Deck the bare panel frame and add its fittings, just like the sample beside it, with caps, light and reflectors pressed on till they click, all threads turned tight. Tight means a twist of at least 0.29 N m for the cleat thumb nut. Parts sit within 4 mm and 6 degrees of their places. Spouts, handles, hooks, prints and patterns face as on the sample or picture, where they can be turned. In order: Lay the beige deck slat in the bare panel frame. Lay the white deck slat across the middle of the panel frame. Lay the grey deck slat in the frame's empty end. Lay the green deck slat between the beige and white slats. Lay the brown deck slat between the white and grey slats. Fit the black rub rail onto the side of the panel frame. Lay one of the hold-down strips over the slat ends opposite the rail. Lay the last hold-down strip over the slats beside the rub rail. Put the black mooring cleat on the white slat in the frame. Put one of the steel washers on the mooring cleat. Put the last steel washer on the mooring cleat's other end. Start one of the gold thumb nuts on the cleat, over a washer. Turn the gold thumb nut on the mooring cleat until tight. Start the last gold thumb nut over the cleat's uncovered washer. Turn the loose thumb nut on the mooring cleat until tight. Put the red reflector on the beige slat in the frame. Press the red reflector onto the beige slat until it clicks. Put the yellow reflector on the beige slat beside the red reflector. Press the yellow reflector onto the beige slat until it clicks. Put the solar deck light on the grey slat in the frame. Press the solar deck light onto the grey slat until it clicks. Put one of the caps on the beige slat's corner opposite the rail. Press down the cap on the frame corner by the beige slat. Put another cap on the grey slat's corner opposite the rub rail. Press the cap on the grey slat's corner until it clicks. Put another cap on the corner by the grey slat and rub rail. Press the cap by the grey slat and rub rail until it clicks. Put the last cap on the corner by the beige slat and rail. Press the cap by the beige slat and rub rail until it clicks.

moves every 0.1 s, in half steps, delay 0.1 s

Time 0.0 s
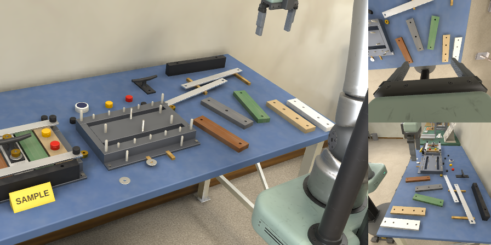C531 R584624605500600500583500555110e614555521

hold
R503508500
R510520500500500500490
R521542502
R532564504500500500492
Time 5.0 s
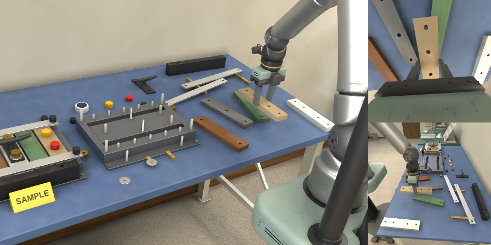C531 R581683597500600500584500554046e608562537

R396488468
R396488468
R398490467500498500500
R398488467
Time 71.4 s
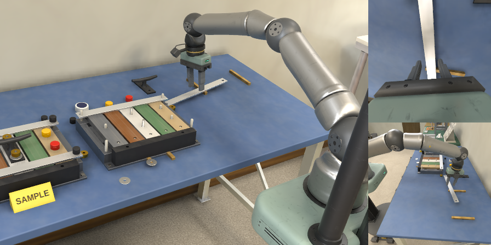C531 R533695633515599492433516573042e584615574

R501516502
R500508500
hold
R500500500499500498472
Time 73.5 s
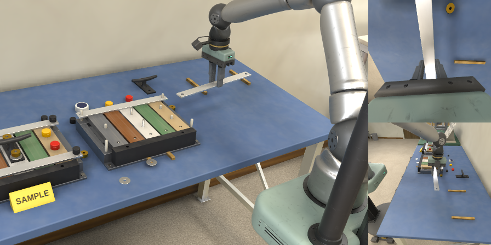C531 R549675603506600498440506579028e609572551

R547492410503508508500
R541496419503508508500
R527506444
R515514472501502502500
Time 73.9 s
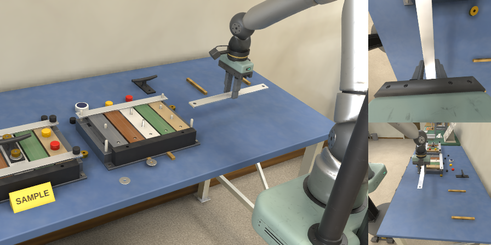C531 R559674584500600501444500583028e615562537

R505512489
hold
hold
hold
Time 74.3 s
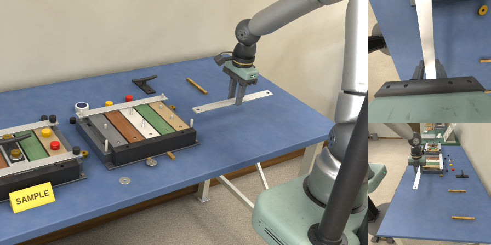C531 R560676582500600501445499583028e615561536

hold
hold
B500506500
B500517500
B500529500
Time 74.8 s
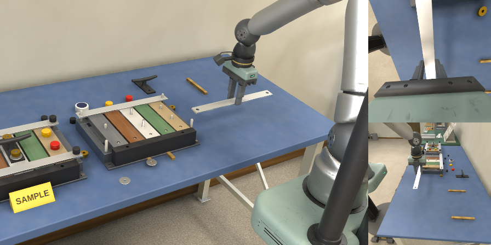C531 R558676580500600501445499583028e613561534

B500539500
B500548500
B500555500
B501560500
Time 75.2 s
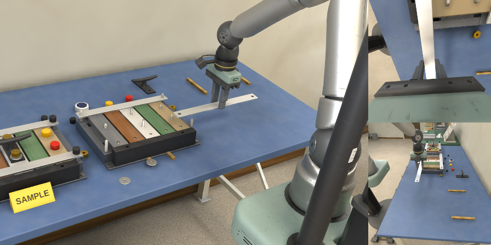C531 R541676569500600501445499583028e596561523

B501563500
B500565500
B500563500
B500559500
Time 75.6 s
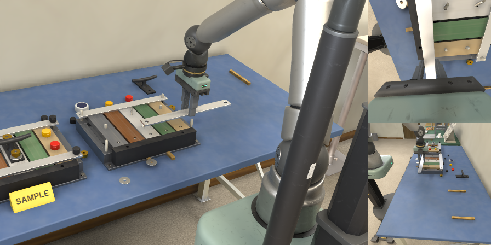C531 R517676554500600501445499583028e572561508

B500553501
B500546501
B500537500
B500526500
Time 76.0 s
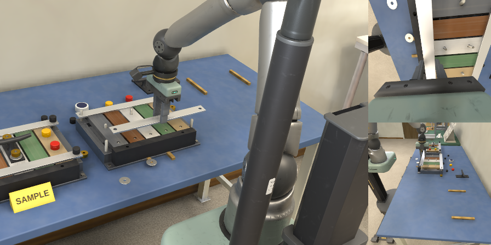C531 R499676542500600501445499583028e555561496

B500515500
hold
hold
hold
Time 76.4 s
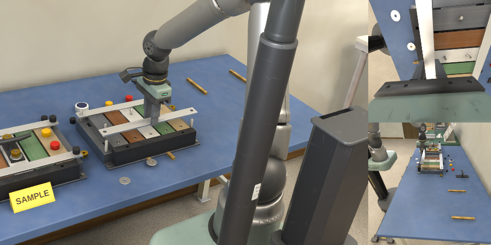C531 R496676540500600501445499583028e552561494

hold
hold
R501508502
R504518502
R504522502
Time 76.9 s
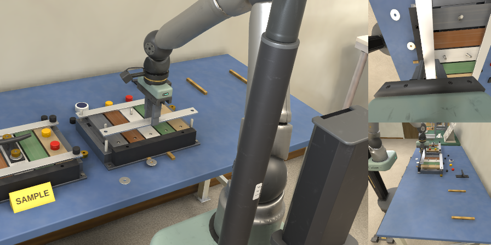C531 R497677540500600501445499583028e551562496

R502520503500502500500
R501512502
hold
hold
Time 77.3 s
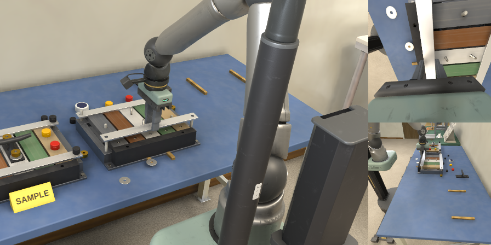C531 R497681541500600500445500584028e551563497

hold
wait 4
R501504502
R500510503
R501512502
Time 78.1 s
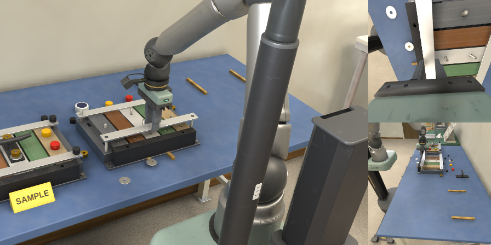C531 R497681541500600501445499584028e551564498

R500512500500498500500
R502514499
R500516500
R500516500
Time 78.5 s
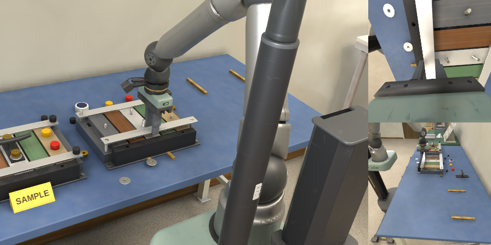C531 R497684541500600500445500583027e550565500

R498514501
R500508500
hold
hold
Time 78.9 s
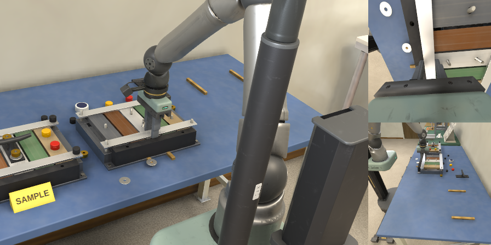C531 R497687541500600500445500584027e550565501

R500500500500500500500
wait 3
R500500500500500500510
R500500500500500500509
hold
hold
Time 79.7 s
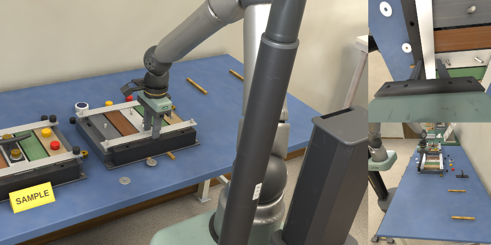C531 R497687541500600500445500584036e550566501

R500496500
R500482500
R501466509500504500500
R498452528501512502500
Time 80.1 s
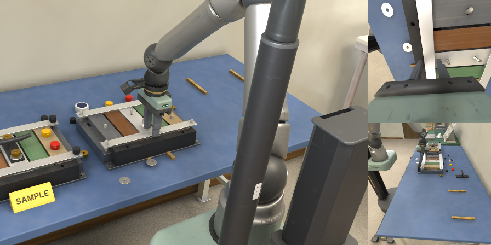C531 R497683542500600501446500584036e550564499

R496454550503522505500
R495474565505532507500
R493496576506536505503
R494506581506536505500
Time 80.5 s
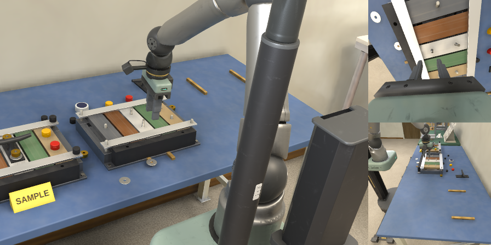C531 R496677555497600504465495594039e550565501

R495506580505538507500
R495506580505538507500
R492506579506536508500
R492506579506536508500
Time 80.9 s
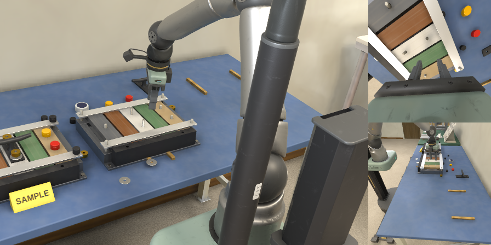C531 R494678573493599509494491599039e548571509

R494506578504536509503
R492506579504536509500
R495506580504538509500
R492506579504536509500
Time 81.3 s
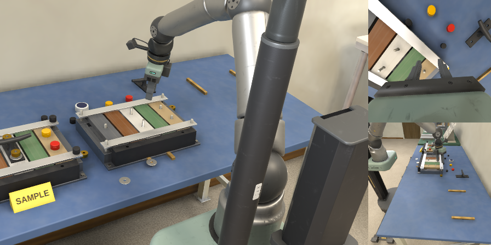C531 R493679590490599514522489597042e545579517

R494506578504536509500
R494506578503536510500
R494506578504536512503
R495506580504536512500
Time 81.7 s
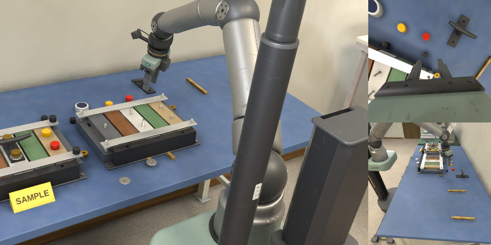C531 R491681608487597519549490587044e541589524

R492506579502536513500
R492506579502536513500
R494506578501534512500
R493506576501534512500
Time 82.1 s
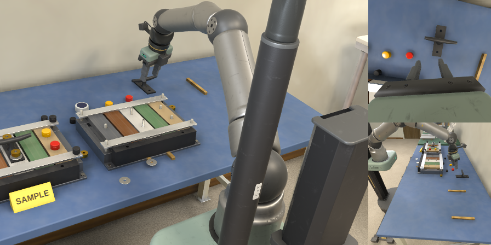C531 R490682625483596523571495570045e536603532

R494512568501530512500
R497518544501520509500
R500520524503510505500
R500510510
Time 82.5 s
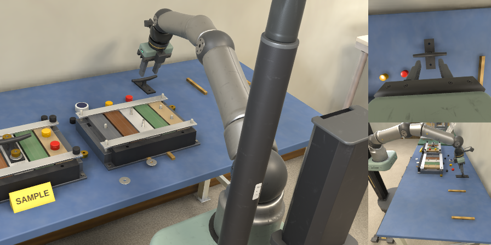C531 R489685635481595527582500558045e533616537

hold
R500498500500500500500
hold
hold
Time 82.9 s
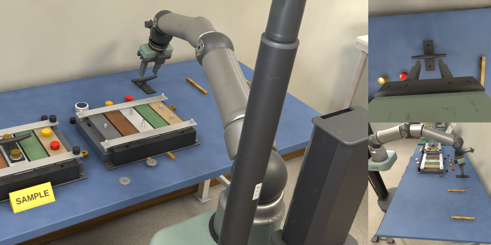C531 R489686636481594527582500557045e533616537

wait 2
R499510498
R499520498
R499526498
R500528500
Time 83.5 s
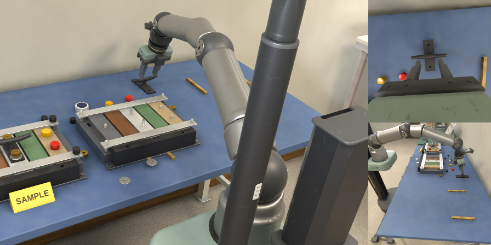C531 R488688635481594527582500557045e533617537

R500528500500502500500
R500528500
R500526500
R500526500
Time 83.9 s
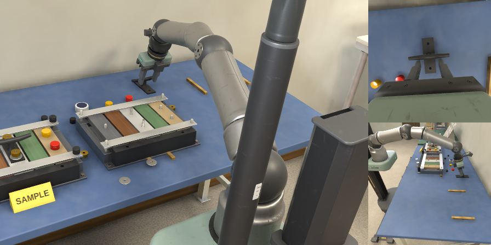C531 R488694635481594527582500557045e533619538

R500524500
R500520500
R500512500
hold
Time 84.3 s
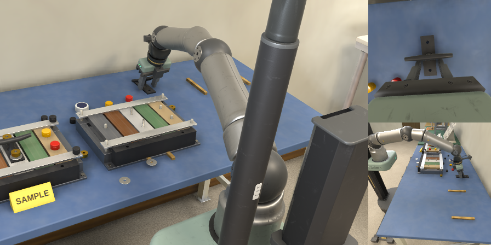C531 R488699635481594527582500557045e532621538

hold
R500500500500500500475
hold
hold
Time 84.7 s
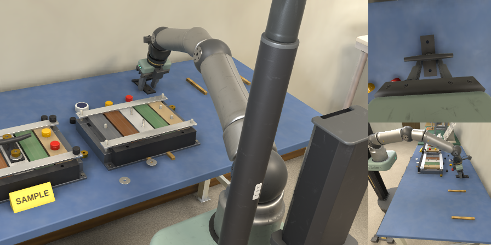C531 R488699635481594527582500557034e532621538

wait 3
R500488500
R500470500
R500444493
R499430478
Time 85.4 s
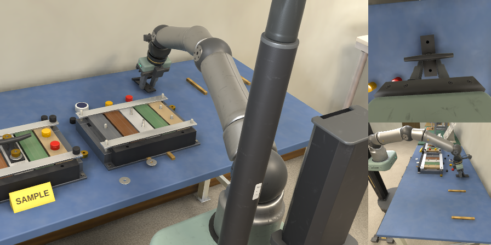C531 R488695635482594527582500557034e533617537

R498436450e522406469
R499454420
R498472404
R499484398
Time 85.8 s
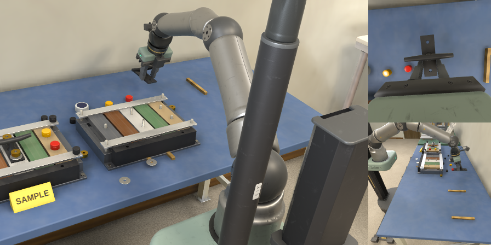C531 R488683622481594528582500557034e537595528

R499490398497502500500
R499488398
R496490397
R496490397
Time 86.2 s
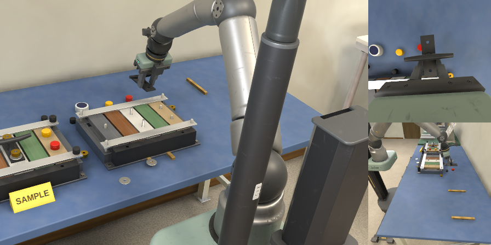C531 R488680600482594527583500556034e539578514

R496488397
R499488398500502500500
R500490400
R498490401
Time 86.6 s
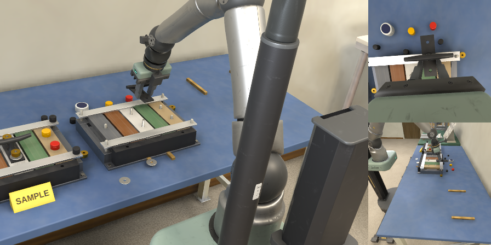C531 R488678577482594528583500555034e539566500

R497490406
R497494416
R498506442
R499516471
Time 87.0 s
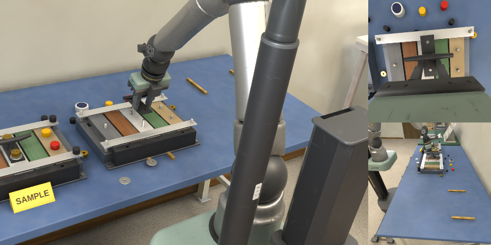C531 R488677558482594528583500555034e539560488

R499512491
hold
R500498500
hold
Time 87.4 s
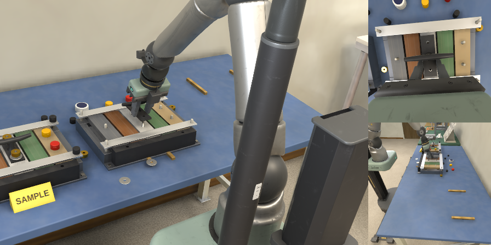C531 R488679555482594527583500555034e538560488

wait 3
R500506500501502502500
R500512500
R500514500
R500514500
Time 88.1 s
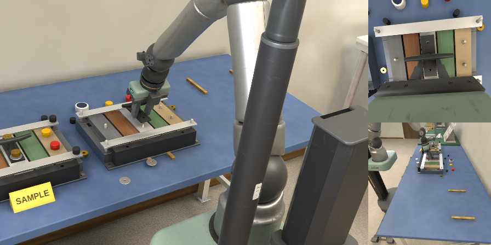C531 R488681555482594528584500554034e537560489

R500518500
R500520500
R500520500
R500516500
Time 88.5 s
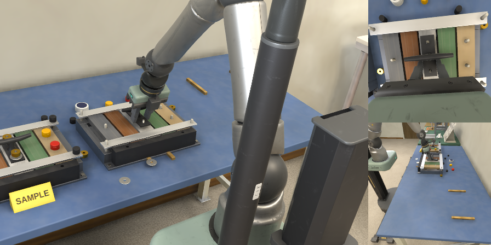C531 R488685555482594528584500554034e535562492

R500510500
hold
hold
R500500500
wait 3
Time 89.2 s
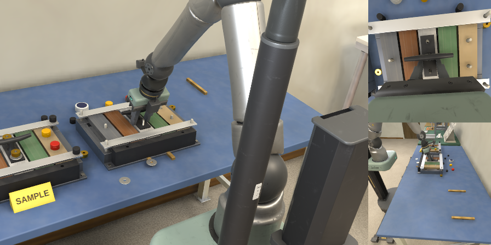C531 R488686555482594528584500554034e535562492

R500500500500500500510
R500500500500500500508
hold
hold
R500496500
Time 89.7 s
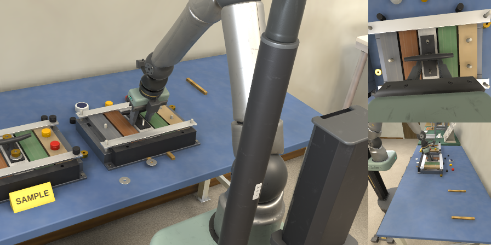C531 R488686555482594528584500554042e535562492

R500486500
R502468496
R505444489497500500500
R511440470492500496500
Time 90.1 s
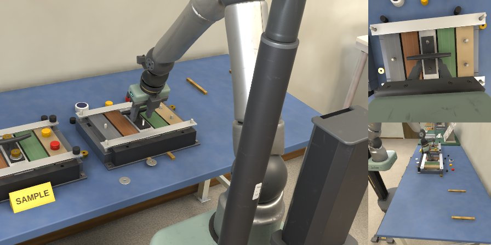C531 R488679554482594527584500554042e538560488

R520462439483500490500
R529490413478500486500
R534510402477500485500
R532524404476498483500
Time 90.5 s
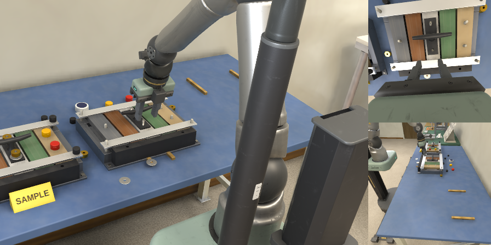C531 R494675538491599514584500554042e542555478

R527538414477498485500
R523552432482500488500
R514566458488500494500
R507566483
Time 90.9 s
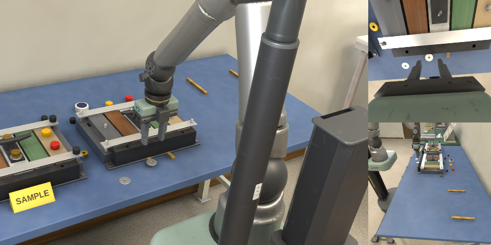C531 R499686523500600501584500555042e539557482

R502550496
R499528498
R500512500
hold
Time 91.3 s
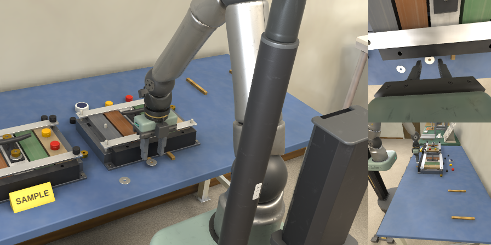C531 R500693522500600500584500555042e536560487

R500500500
hold
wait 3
R500510500
R500520500499500498500
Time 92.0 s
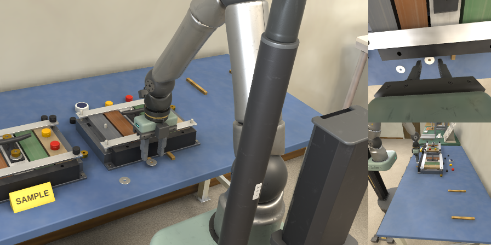C531 R500694522500600500584500555042e536560487

R498524501
R500520500
R500512500
hold
